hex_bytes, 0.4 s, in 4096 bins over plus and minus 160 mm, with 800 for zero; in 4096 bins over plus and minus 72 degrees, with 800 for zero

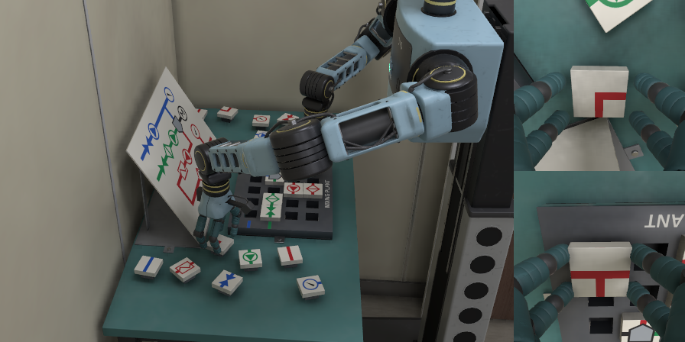R 145 971 1486, 0 100 0, -9 0 -100, 43, tips 19 -29 131, 19 30 131, -19 30 131, -19 -29 131. L -93 982 1185, 0 100 0, -48 0 -87, 53, tips 18 35 131, 19 -34 131, -19 -34 131, -19 35 131. Base. Camera 1808, 0 56 83, 100 1 0

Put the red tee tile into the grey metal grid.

7FA8068AD800800800BFA80080080080080080080080080080080080080C805856800800800855800800800800800800800800800800800800800800800
